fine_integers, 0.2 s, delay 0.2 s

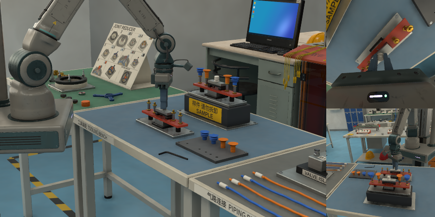R 501 122 87, -1 0 -100, -23 -97 1, 17. Base. Camera 357 -1750 591, 7 96 -27, 100 -8 0
50061,12231,8709,31161,-3573,-119,1671,0,0,0

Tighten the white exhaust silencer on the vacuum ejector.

50116,12294,8796,26023,-17401,131,1078,3,5,-1
